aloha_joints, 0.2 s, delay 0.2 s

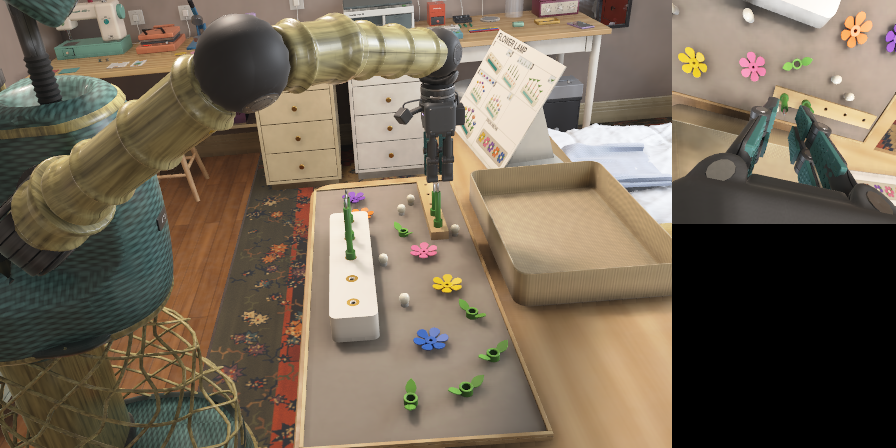R joints 126 20 58 90 125 75 -124, 774 1 158, 0 0 -100, 0 100 0, 25. Torso joints 506. Base. Camera 615 -1110 673, -4 87 -49, 100 0 -9
[2.200, 0.349, 1.016, 1.574, 2.179, 1.311, -2.170, 0.22, 0.506, 0.000, 0.000, 0.000]

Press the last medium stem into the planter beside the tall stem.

[2.192, 0.349, 1.013, 1.582, 2.170, 1.298, -2.163, 0.22, 0.506, 0.000, 0.000, 0.000]
